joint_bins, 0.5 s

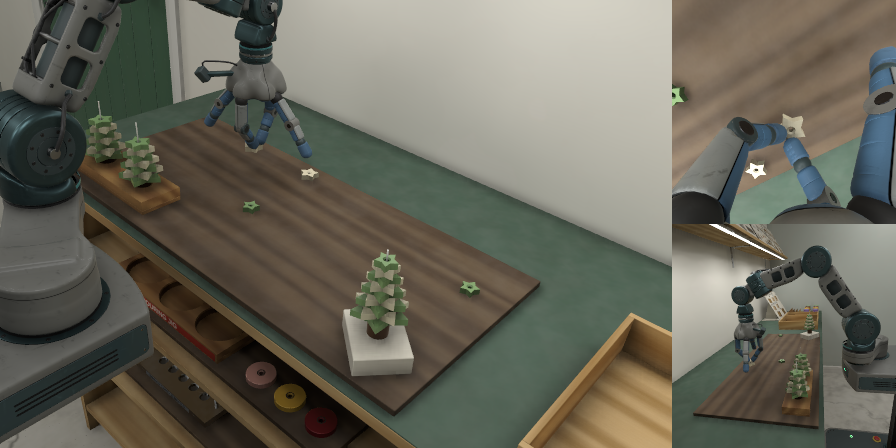R joints -61 60 27 89 0 64 -12, 565 152 79, 0 0 -100, 98 22 0, 3, tips 0 -9 157, 113 0 147, 0 13 157, -113 0 147. Torso joints 565. Base. Camera -202 -710 639, 64 54 -54, 67 -74 6

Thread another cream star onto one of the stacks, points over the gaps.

102 148 58 167 124 158 130 0 128 128 128 121 128 132 128 128 128 131 128 130 128 128 128 128
